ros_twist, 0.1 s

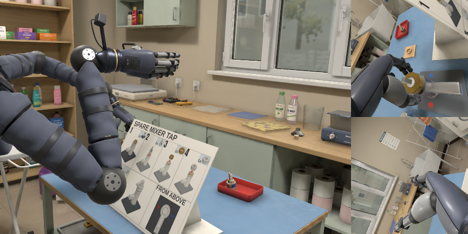R 521 -142 504, 79 60 11, 61 -78 -16, 96, tips 15 -12 123, 21 106 124, 4 106 125, -13 107 122, -28 104 102. L 555 205 149, 0 1 -100, -69 72 0, 56, tips 15 -11 125, 24 -82 125, 7 -82 125, -10 -40 66, -21 -40 59. Base. Camera 82 -1023 527, 49 85 -21, 87 -49 3

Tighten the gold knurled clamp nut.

right_twist: {linear: {x: 0.000, y: 0.000, z: 0.000}, angular: {x: 0.00, y: 0.00, z: 0.00}}
right_gripper: {position: 0.096}
right_thumb: {thumb_x: 0.000, thumb_y: 0.000, thumb_z: 0.000}
right_index: {index_x: 0.000, index_y: 0.000, index_z: 0.000}
right_middle: {middle_x: 0.000, middle_y: 0.000, middle_z: 0.000}
right_ring: {ring_x: 0.000, ring_y: 0.000, ring_z: 0.000}
right_little: {little_x: 0.000, little_y: 0.000, little_z: 0.000}
left_twist: {linear: {x: 0.000, y: 0.000, z: 0.000}, angular: {x: -0.01, y: -0.04, z: 1.28}}
left_gripper: {position: 0.055}
left_thumb: {thumb_x: 0.000, thumb_y: 0.000, thumb_z: 0.000}
left_index: {index_x: 0.000, index_y: 0.000, index_z: 0.000}
left_middle: {middle_x: 0.000, middle_y: 0.000, middle_z: 0.000}
left_ring: {ring_x: 0.000, ring_y: 0.000, ring_z: 0.000}
left_little: {little_x: 0.000, little_y: 0.000, little_z: 0.000}
cmd_vel: {linear: {x: 0.000, y: 0.000}, angular: {z: 0.00}}
